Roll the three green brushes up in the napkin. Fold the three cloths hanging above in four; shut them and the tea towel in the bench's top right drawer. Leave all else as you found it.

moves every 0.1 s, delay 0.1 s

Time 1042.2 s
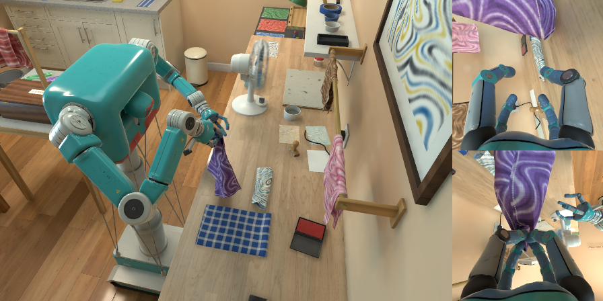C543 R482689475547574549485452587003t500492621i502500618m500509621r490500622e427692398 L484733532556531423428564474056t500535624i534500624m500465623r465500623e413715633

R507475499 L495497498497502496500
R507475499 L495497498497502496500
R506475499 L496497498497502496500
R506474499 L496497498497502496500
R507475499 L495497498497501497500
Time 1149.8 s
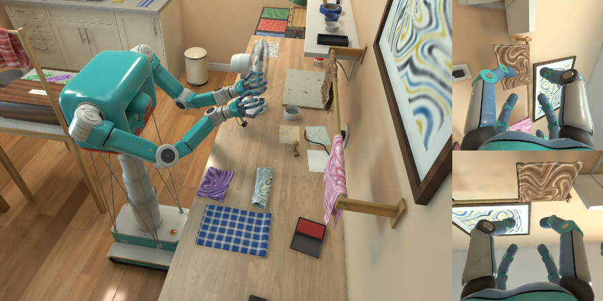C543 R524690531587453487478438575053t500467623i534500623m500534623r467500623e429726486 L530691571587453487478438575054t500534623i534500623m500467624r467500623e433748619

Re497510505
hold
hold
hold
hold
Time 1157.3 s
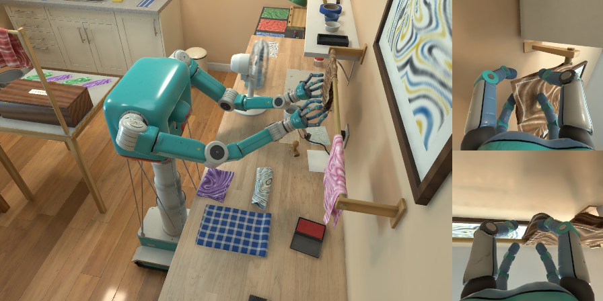C543 R584684511579439493473455585042t500472623i528500623m500528623r473500623e479715479 L597688564577439484471444578046t500530623i530500623m500470623r470500623e493737604

R497499504t500504499i495500499m500495499r505500499 Lt500497500i495500499m500505499r505500499
R497499503t500501501i499500501m500499501r501500501 L497499500t500498501i499500501m500502501r501500501
R497499503501500500500t500501500i498500500m500498500r502500500 Lt500496501i497500501r503500501
R498500504t500505499i493500498m500493498r508500498 L498500500t500496501i497500501m500504501r503500501
R499499505502500500500t500501500i500500501m500500501r501500500 Lt500497500i498500500m500501500r502500500
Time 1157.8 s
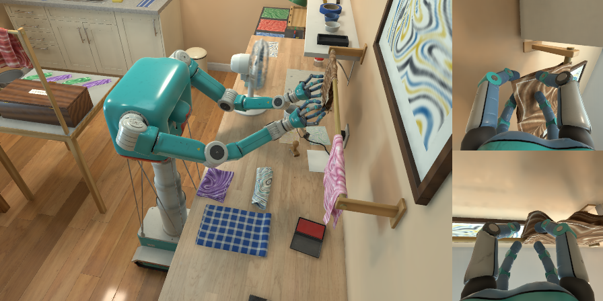C543 R583685512579439492473453584034t500476623i523500623m500523622r477500623e479716480 L596688564577439484471444578036t500525623i525500623m500475623r475500623e492738604

R500499505t500503499i496500499m500496499r504500499 L498500501t500495498i494500498m500507498r506500498
R500499505502500500500t500501501i500500501m500500501r500500501 L497499501t500496500i497500500m500504500r504500500
R500500506t500503501i497500501m500497501r502500501 Lt500495500i496500500m500505500r504500500
R499499506501500500500t500503501i497500501r502500501 L498499500i497500501m500504501r503500501
R499499504501500501500t500504500i496500500m500496500r503500500 Lt500497500i496500500m500503500r504500500
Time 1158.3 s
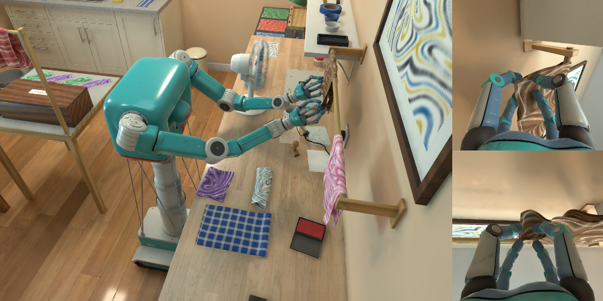C543 R584685515579440490473451583026t500480623i520500623m500520623r481500623e479715484 L596689564577439484471444578023t500518623i520500623m500482623r480500623e492739604

Rt500503498i495500498m500495498r505500498 Lt500496498i494500497m500506497r506500497
Rt500502500i498500500m500498500r501500500 L498498501t500491496i488500494m500513494r512500494
Rt500503499i495500498m500495498r505500498 Lt500490495i486500493m500515492r514500493
Rt500507497i490500495m500490495r510500495 Lr511500495
Rt500499501i501500501m500501501r498500501 L499498500t500496499i495500498m500507497r507500497
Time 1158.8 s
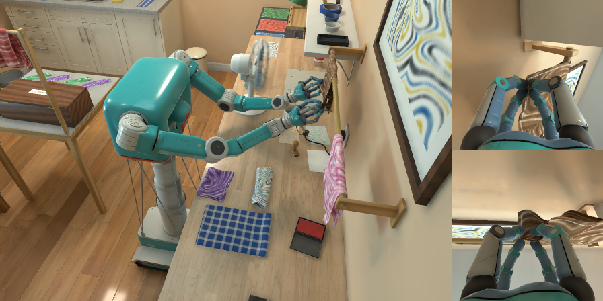C543 R584685516580440490473450582016t500485622i514500622m500514622r486500622e479715485 L596689565577439484471444578004t500509620i508500618m500492619r490500619e492739604

Rt500497502r496500503 Lt500498500i498500500m500504499r504500499
Lt500500501i500500501m500502500r502500500
Li501500501m500501500r501500500
Rr499500500 Lt500501501i502500502m500500501r500500501
Li503500502m500499501r499500501
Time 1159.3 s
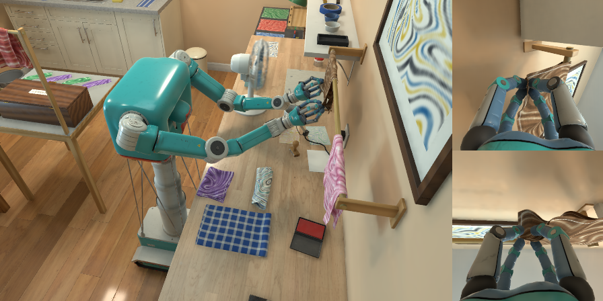C543 R584685516580440490473450582019t500484623i516500623m500516623r484500623e479715485 L596689564577439484471444578006t500510621i509500620m500491621r489500620e492739604

Lt500501501m500499501r499500501
Lt500501501i502500501m500499501r499500501
hold
Lt500505501i504500502m500494502r495500502
Lm500494501r496500501
hold
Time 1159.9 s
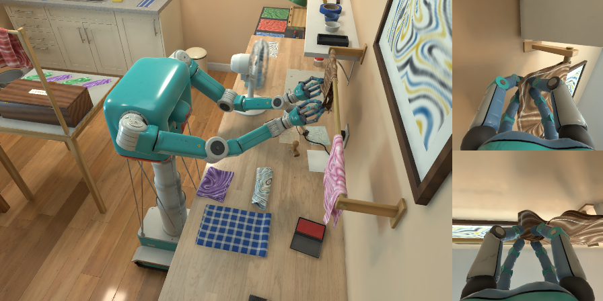C543 R584685516580440490473450582019t500483623i516500623m500516623r484500623e479715485 L596689564577439484471444578010t500513623i513500622m500489622r487500622e492739604

Li502500500
hold
hold
R499498501t500501500 L499499500t500497500i498500500m500502500r502500500
R499498503501500499500t500502499i498500499m500498499r501500499 Lt500497499i496500499m500504499r504500499
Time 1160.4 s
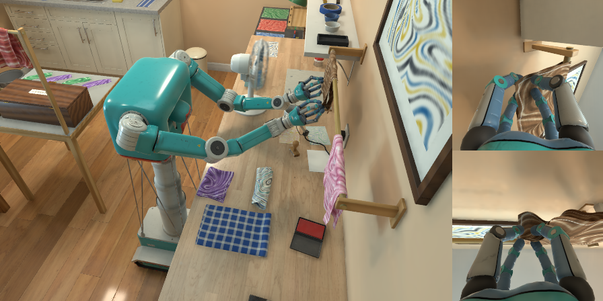C543 R584685516580440490473450582019t500483623i516500623m500516623r484500623e479715485 L596689564577439484471444578019t500516623i516500623m500484623r484500623e492739604

R499498504t500501500i499500500m500499500r501500500 Lt500494497i490500496m500510496r509500496
R499498503t500501500 L498499501t500495500i496500500m500505500r504500500
R500499503501500500500t500504498i495500498m500495498r505500498 L498500500t500497501i498500501r502500501
R500499503t500501500i500500501m500499500r501500500 Lt500498502i499500502m500502502r501500502
Ri501500500 Lt500496501i497500501m500504501r503500501
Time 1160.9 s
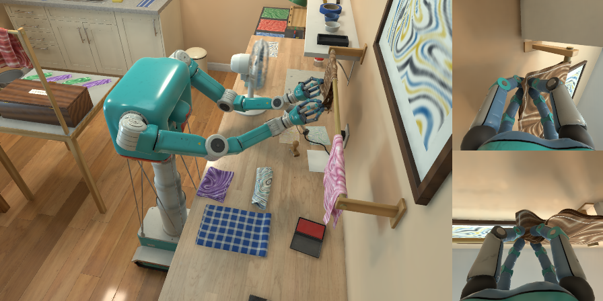C543 R584685517579440489473449582015t500486623i514500623m500514623r486500623e479713487 L595689564577439484471444578007t500510623i510500622m500490623r489500622e491739605

Rt500498501i502500501m500502501 Lt500495500i495500500m500505500r505500500
L499498500t500493499i494500499m500507499r506500499
Lt500492499i493500500m500509501r507500500
Lt500497498i491500501r509500501
Li490500499m500504496r511500499
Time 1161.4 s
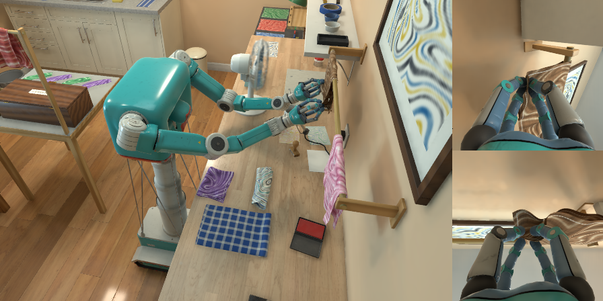C543 R584685518579440489473449581016t500485623i515500623m500514623r486500623e479713488 L596689564577439484471444578003t500508626i509500625m500491627r490500625e492739605

Lt500490495i489500493m500513494r513500494
Lt500485494i483500488m500521490r517500488
Lt500482491i478500484m500527486r522500483
Lm500527485
Li477500485
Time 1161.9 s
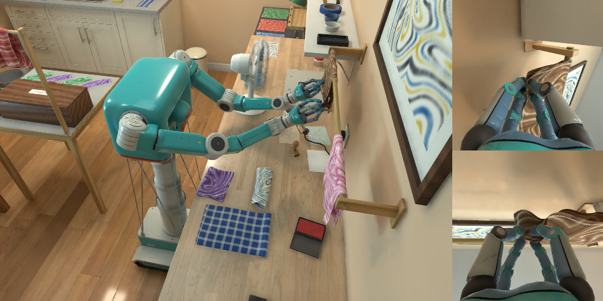C543 R584685518579440489473449581016t500485623i515500623m500515623r486500623e479713488 L596689564577439484471444578000t500505625i508500626m500492628r493500626e492739605

hold
hold
hold
hold
hold
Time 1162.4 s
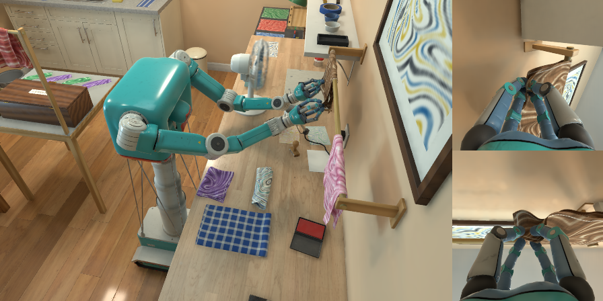C543 R584685518579440489473449581016t500485623i515500623m500515623r486500623e479713488 L596689564577439484471444578000t500505625i508500626m500492628r493500625e492739605

hold
Rt500501500i498500500m500499500r501500500
Rt500505498i493500497m500494497r506500497
R499499501t500501500i499500500m500499500r501500500
Rt500503498i495500497m500495498r504500498
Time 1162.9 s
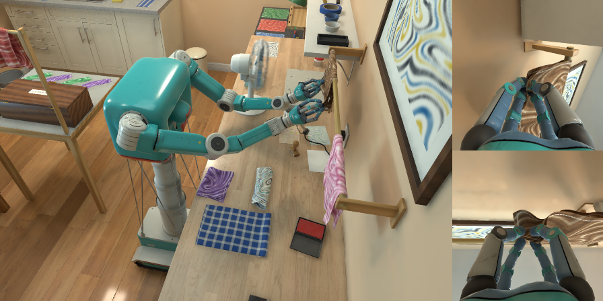C543 R584685518579440489473449581013t500487623i513500623m500513622r487500622e479713488 L596689564577439484471444578000t500505625i508500626m500492628r493500625e492739605

Rt500499501i501500501m500502501r498500501
Rt500502499i496500499m500497499r503500499
Rt500502502i498500502m500498502r501500502
R499499500t500503501i497500501m500498501
Rt500503501i497500501m500497501r502500501
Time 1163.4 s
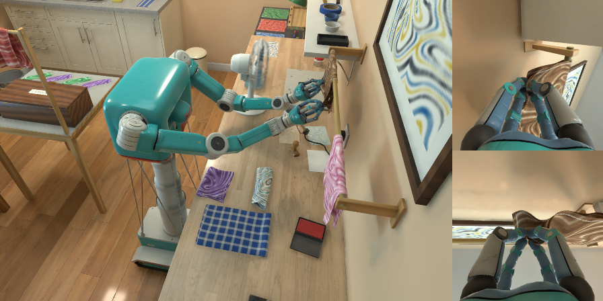C543 R584685518579440489473449581008t500489622i509500622m500510622r490500622e479713488 L596689564577439484471444578000t500505625i508500626m500492628r493500625e492739605

Rt500505500i495500500m500495500r505500500
Rt500506500i494500500m500494500r505500500
Rt500506500i491500501m500493500r506500500
Rt500507499i490500500m500490501r508500502
Rt500508498m500489498r509500500
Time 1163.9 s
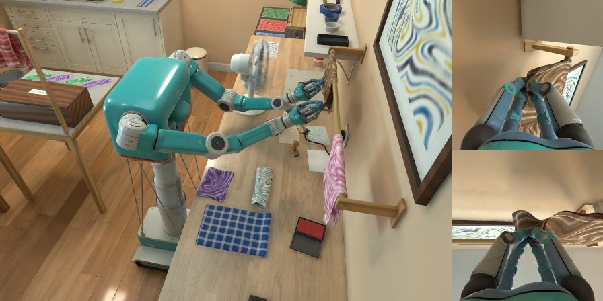C543 R584686518579440489473449581003t500493625i509500627m500509626r492500625e479713489 L596689564577439484471444578000t500505625i508500626m500492628r493500625e492739605

R499499501t500507497i489500496r510500497
Rt500510494i482500492m500483493r516500492
Rt500513492i476500488m500477489r520500489
Rt500514492i476500488m500476489r520500489
Rr520500489
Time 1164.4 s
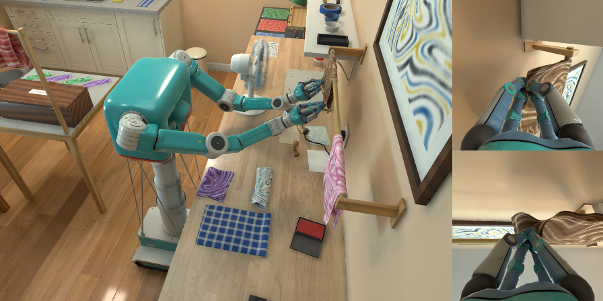C543 R584686518579440489473449581000t500495625i508500628m500507628r495500627e479712489 L596689564577439484471444578000t500505625i508500626m500492628r493500625e492739605

hold
hold
hold
hold
hold
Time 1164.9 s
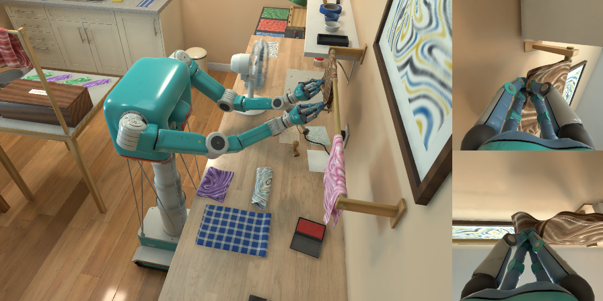C543 R584686518579440489473449581000t500495625i507500628m500507628r495500627e479712489 L596689564577439484471444578000t500505625i508500626m500492628r493500625e492739605

hold
hold
hold
hold
R498499500
R495500500502500500500 L495499500500500501500
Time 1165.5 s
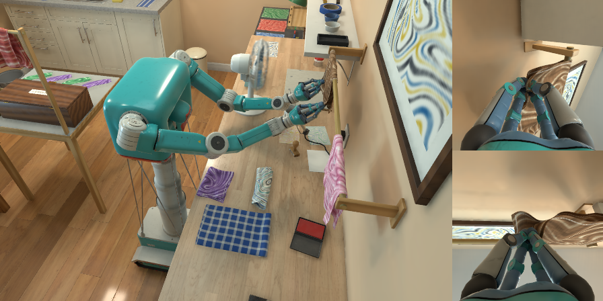C543 R584686518579440489473449581000t500495625i507500628m500507628r495500627e479712489 L596689564577439484471444578000t500505625i508500626m500492628r493500625e492739605

R491500499503500501500 L490499500500500502500
R488499499503500502500 L488499500500500503500
R488499498504501502500 L488500500501500503500
R489500499504500501500 L488500500501500503500
R490500500503500501500 L489500501501500503500
